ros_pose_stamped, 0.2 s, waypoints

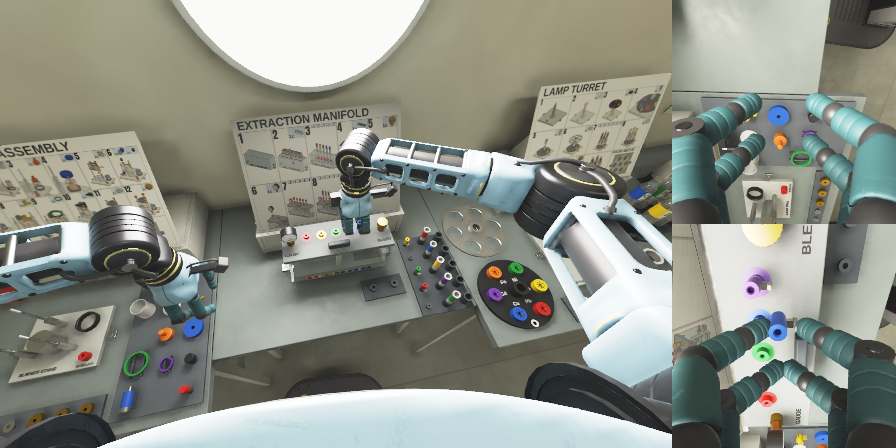R 479 -79 194, -2 -1 -100, -99 -10 2, 16, tips 19 -16 130, 19 17 130, -19 5 128, -19 -6 128. L 317 244 220, 0 0 -100, -99 -12 0, 32, tips 19 24 131, 19 -24 131, -19 -24 131, -19 23 131. Base. Head -5 55. Camera 126 -5 718, 57 -5 -82, -9 -100 0
right_pose: {position: {x: 0.4791, y: -0.0785, z: 0.1941}, orientation: {x: 0.742, y: -0.671, z: -0.004, w: 0.008}}
right_gripper: {position: 0.0164}
right_thumb: {thumb_x: 0.0189, thumb_y: -0.0160, thumb_z: 0.1300}
right_index: {index_x: 0.0186, index_y: 0.0166, index_z: 0.1304}
right_middle: {middle_x: -0.0186, middle_y: 0.0052, middle_z: 0.1281}
right_ring: {ring_x: -0.0186, ring_y: -0.0060, ring_z: 0.1281}
left_pose: {position: {x: 0.3172, y: 0.2439, z: 0.2198}, orientation: {x: -0.749, y: 0.662, z: -0.002, w: 0.000}}
left_gripper: {position: 0.0319}
left_thumb: {thumb_x: 0.0191, thumb_y: 0.0239, thumb_z: 0.1311}
left_index: {index_x: 0.0186, index_y: -0.0241, index_z: 0.1311}
left_middle: {middle_x: -0.0186, middle_y: -0.0236, middle_z: 0.1308}
left_ring: {ring_x: -0.0186, ring_y: 0.0235, ring_z: 0.1307}
base: {forward: 0.0000, left: 0.0000, turn_left: 0.000}
head: {pan: -0.089, tilt: 0.961}

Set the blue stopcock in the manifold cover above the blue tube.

right_pose: {position: {x: 0.4961, y: -0.0596, z: 0.1875}, orientation: {x: 0.736, y: -0.677, z: -0.002, w: 0.001}}
right_gripper: {position: 0.0019}
right_thumb: {thumb_x: 0.0189, thumb_y: -0.0054, thumb_z: 0.1266}
right_index: {index_x: 0.0186, index_y: -0.0022, index_z: 0.1224}
right_middle: {middle_x: -0.0186, middle_y: -0.0060, middle_z: 0.1224}
right_ring: {ring_x: -0.0186, ring_y: 0.0057, ring_z: 0.1222}
left_pose: {position: {x: 0.3172, y: 0.2440, z: 0.2197}, orientation: {x: -0.749, y: 0.662, z: -0.003, w: 0.000}}
left_gripper: {position: 0.0316}
left_index: {index_x: 0.0186, index_y: -0.0248, index_z: 0.1311}
left_middle: {middle_x: -0.0186, middle_y: -0.0232, middle_z: 0.1308}
left_ring: {ring_x: -0.0186, ring_y: 0.0228, ring_z: 0.1302}
base: {forward: -0.0002, left: 0.0001, turn_left: 0.000}
head: {pan: -0.092, tilt: 0.960}
